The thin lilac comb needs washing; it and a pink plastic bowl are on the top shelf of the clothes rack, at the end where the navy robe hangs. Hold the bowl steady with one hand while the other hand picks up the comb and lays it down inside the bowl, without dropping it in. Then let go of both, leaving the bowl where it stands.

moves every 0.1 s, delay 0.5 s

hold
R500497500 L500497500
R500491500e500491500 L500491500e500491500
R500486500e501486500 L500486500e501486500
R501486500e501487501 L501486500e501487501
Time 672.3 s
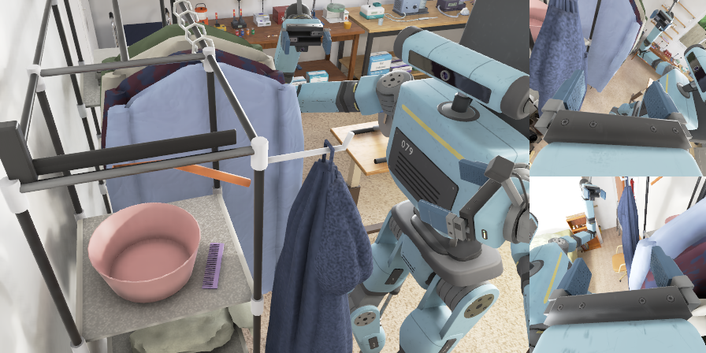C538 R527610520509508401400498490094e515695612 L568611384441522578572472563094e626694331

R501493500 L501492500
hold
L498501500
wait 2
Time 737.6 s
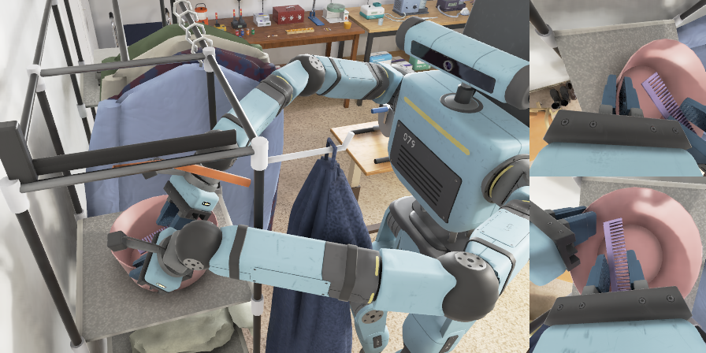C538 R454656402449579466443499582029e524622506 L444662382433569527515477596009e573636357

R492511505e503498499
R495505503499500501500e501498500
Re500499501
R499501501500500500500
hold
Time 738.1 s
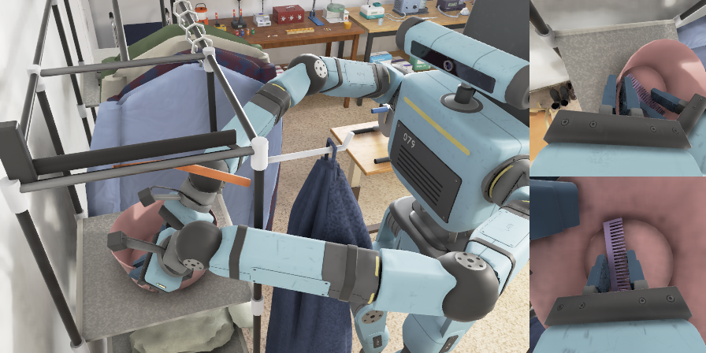C538 R451671402454579459433500574029e525622505 L444662382433569527515477596009e573636357

R500500500
hold
hold
hold
R499503500
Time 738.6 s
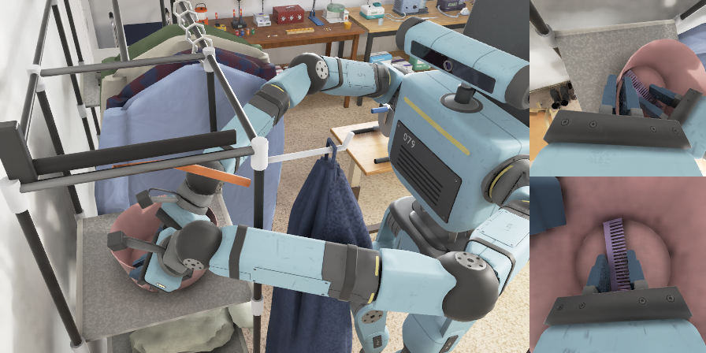C538 R449673403454578458432500574029e525621505 L444662382433569527515477596009e573636357

R500505500
R500505500e497503503
Re495504504
R499503500
hold
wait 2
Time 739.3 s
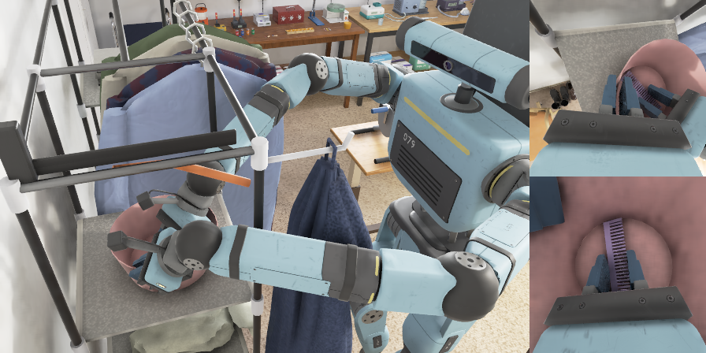C538 R449674403453578458432500574029e525621505 L444662382433569527515477596009e573636357

hold
hold
hold
hold
hold
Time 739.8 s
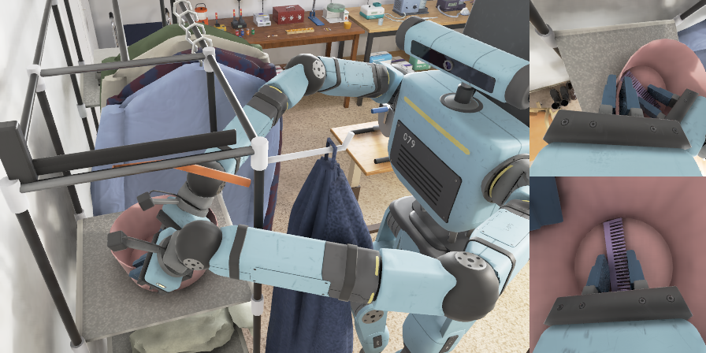C538 R449675403453577457432500574029e524622506 L444662382433569527515477596009e574636357

R500502500500500500515
hold
R500501500
hold
hold
hold
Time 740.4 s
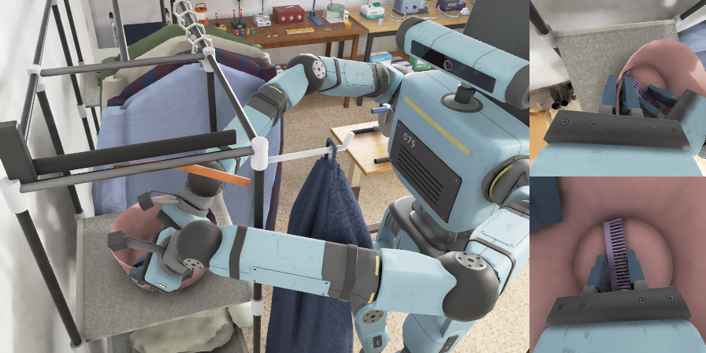C538 R449675403453577457432500574029e524622506 L444662382433569527515477596009e574636357

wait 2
R501491501499500501500
R503480502498501502500e499488509
R504469503498502503500e499485513
R507463505497503503500e499481516
R514458509496504504500e499473522
R521461513497505504500e500471527
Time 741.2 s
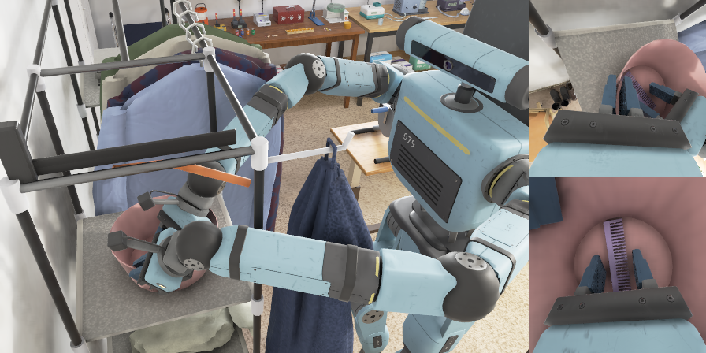C538 R449675404453577457432500574044e524622506 L444662382433569527515477596009e574636357

R528469517498505503500e503467529 L499500498500499500500
R534479522498504502500 L498500496500498499500
R538489525499503501500 L497500494500496499500
R540496527500503500500 L496500492500495500500
R540500529 L495500490500494500500
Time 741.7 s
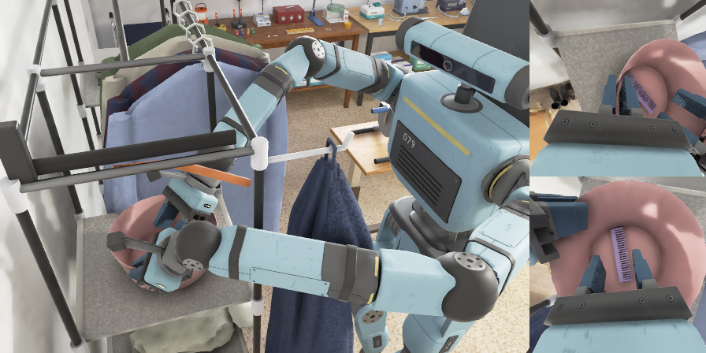C538 R453658406447572456436500577044e524612514 L443662382433569527515477596009e573636357

R538502530501502499500 L494499489500493500500
R537504531501503498500 L494500491500494500500
R536505532501503498500e522474520 L495500492500495500500
R535505532501503499500e523476520 L497500494500496500500
R534504531501502499500 L499501497500497500500
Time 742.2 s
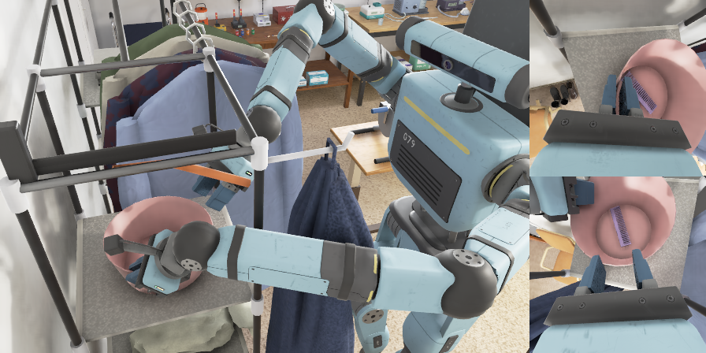C538 R473647418441569458442500581044e530591530 L442662380432570523509477597009e573636358

R530505527501502498500e506491523 L499501499
R523504522501502499500e499496520 L499501499e499496502
R511503512 Le499497501
R502502504
R499502500
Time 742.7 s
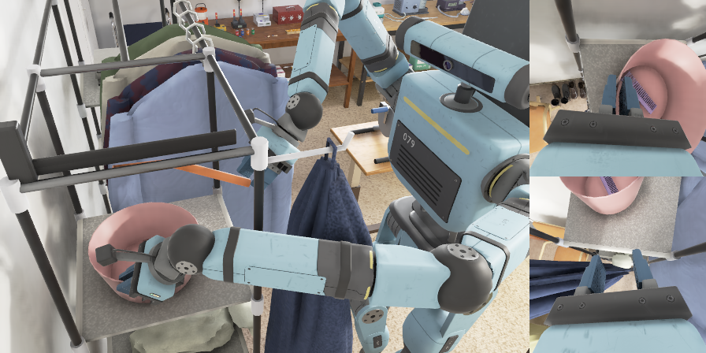C538 R494649435440569461445500584044e542575542 L440662375430569516499477597009e572634359

hold
hold
hold
hold
hold
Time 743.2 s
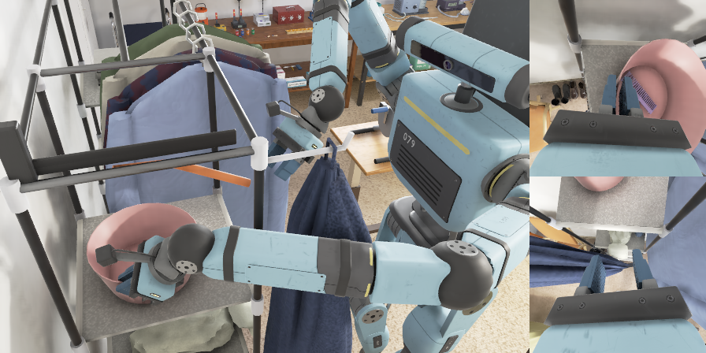C538 R504650444439570463447500585044e544572550 L439662375429569514498478597009e572634360

hold
hold
hold
hold
hold
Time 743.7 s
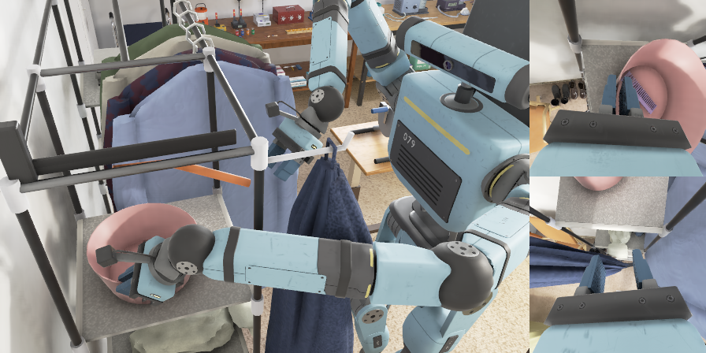C538 R504650444440570463447500585044e544572550 L439662375429569515498477597009e572634359

hold
hold
hold
hold
hold
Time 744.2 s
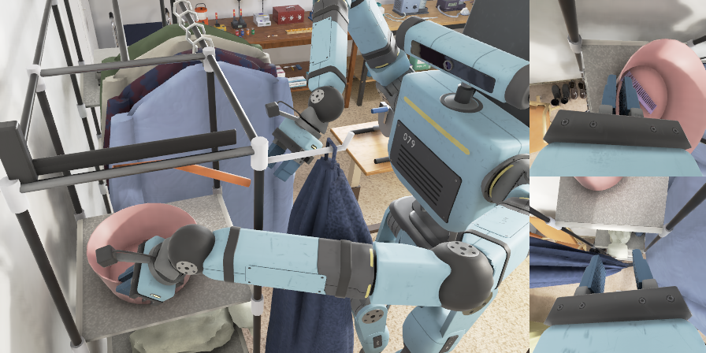C538 R504650444440571463447500585044e544572550 L439662375429569515498477597009e572634359

L499501500500500499534
hold
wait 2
L502497499
L508486496501499500500
L515475492501497500500
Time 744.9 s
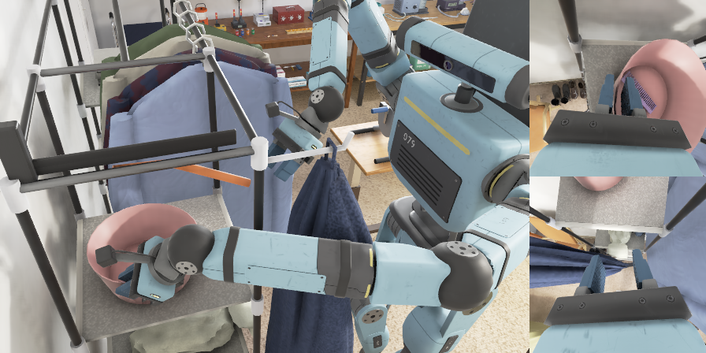C538 R504650444440571463447500585044e544572550 L439662374430570515498477597026e572634360

L523469487502496500500
L529468481503495499500
L533470476503494499500
L535474474503493499500
L538478475502494499500
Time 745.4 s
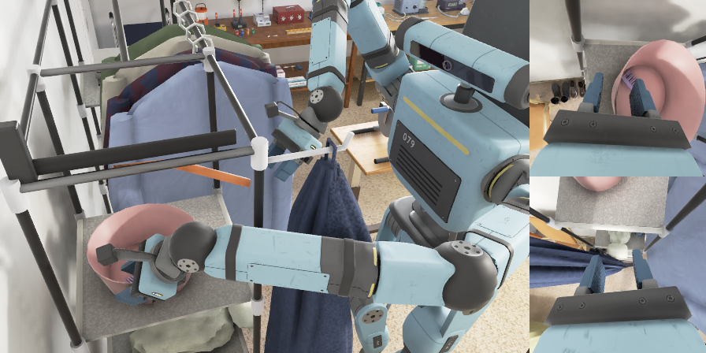C538 R504650444440571463447500585044e544572550 L441659373430570514497477597043e573632359

L540479478501495499500e539486481
L542479482499497500500
L544479485498498500500
L545481488497499500500
L546482490496501500500
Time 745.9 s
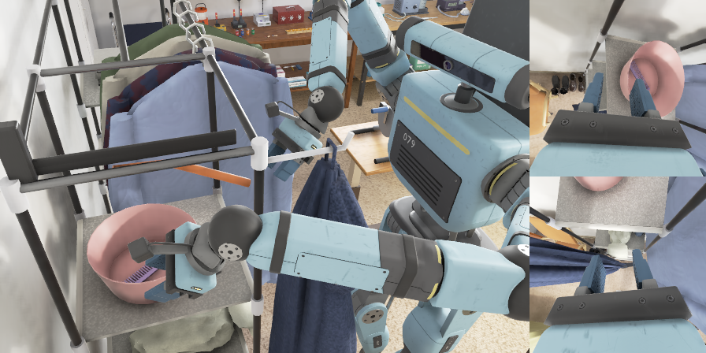C538 R504650444440571463447500585044e544572550 L459642362429570510485472595043e588624349

L546483494495501499500
L546482497495501499500e539498490
L546483500495500499500e538499492
L545484502495500498500e535502493
L540486503496501498500e529503495
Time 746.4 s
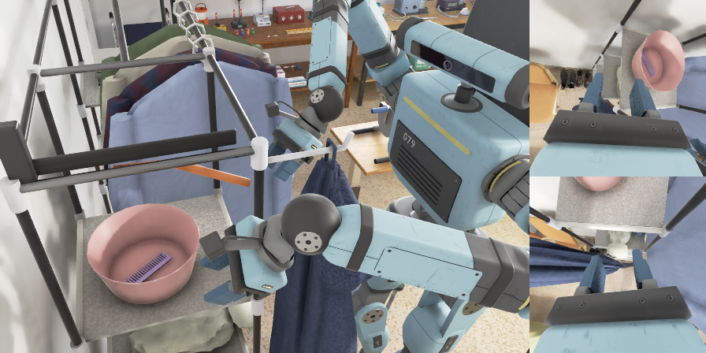C538 R504650444440571463447500585044e544572550 L483631353428570504481475595043e611619338

L531489502497501499500
L516495501498500499500
hold
hold
hold
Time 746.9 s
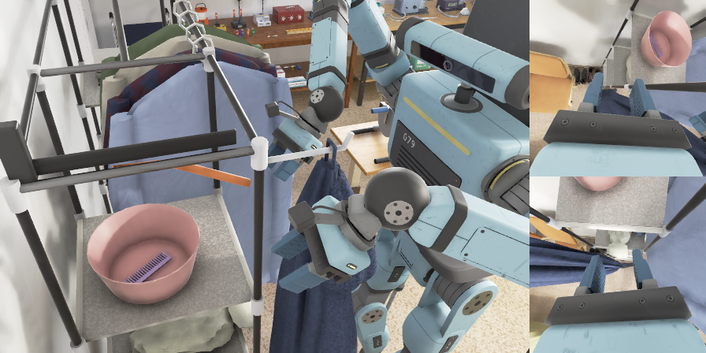C538 R504650444440571463447500585044e544572550 L506623352429570498481484597043e633619332

hold
hold
hold
hold
hold
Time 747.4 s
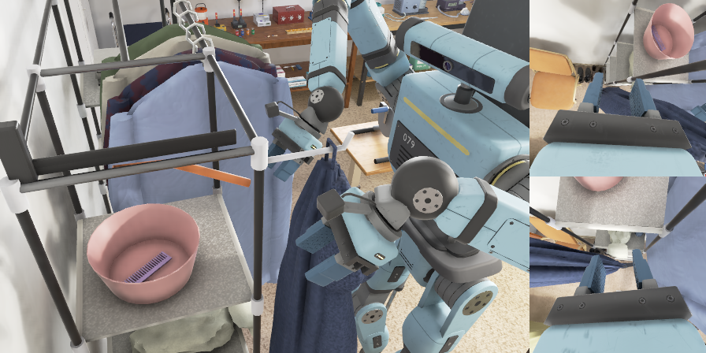C538 R504650444440571463447500585044e544573550 L515620353430571496481487597043e639620331

hold
hold
hold
hold
hold
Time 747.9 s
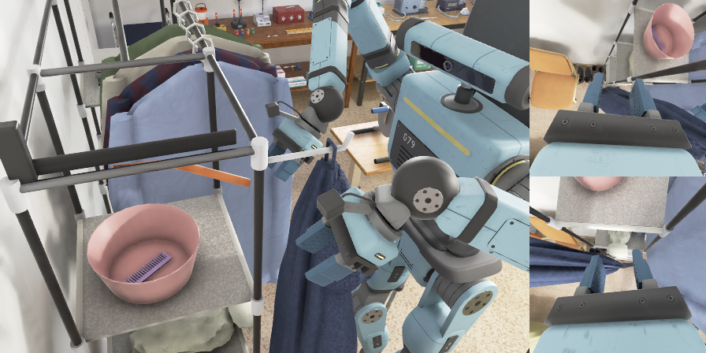C538 R504650444440571463447500585044e544573550 L515620352430571496481487597043e639620331

hold
hold
hold
hold
hold
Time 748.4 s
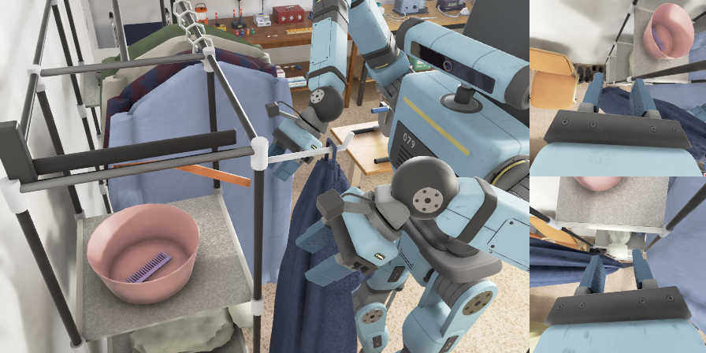C538 R504650444440571463447500585044e544573550 L515620353430571496481487597043e639620331

hold
hold
hold
hold
hold
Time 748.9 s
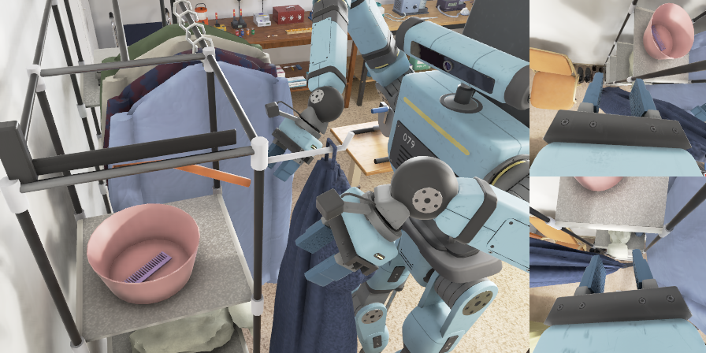C538 R504650444440571463447500585044e544573550 L515620353430571496481487597043e639620331

done
